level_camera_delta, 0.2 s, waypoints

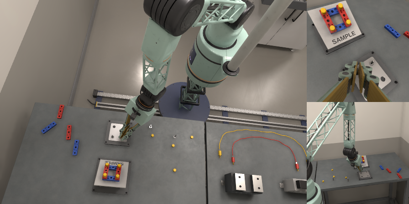R -23 1163 340, -38 84 -40, -72 0 69, 6. Base. Camera 1226, 11 90 42, 99 -12 0

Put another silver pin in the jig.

R500508500500500500494
